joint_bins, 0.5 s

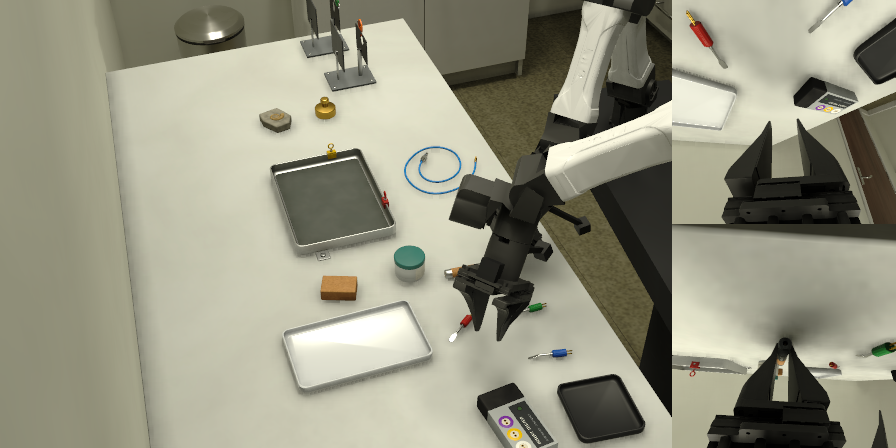R joints 47 26 124 -3 116 35, 376 -39 14, 65 5 -76, -7 100 0, 14. L joints 24 26 97 43 124 66, 461 188 98, 40 42 -81, -72 70 1, 34. Camera 746 1089 1112, -6 -76 -65, -99 13 -6

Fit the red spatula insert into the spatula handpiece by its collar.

123 109 125 150 121 130 15 131 131 125 129 128 132 115
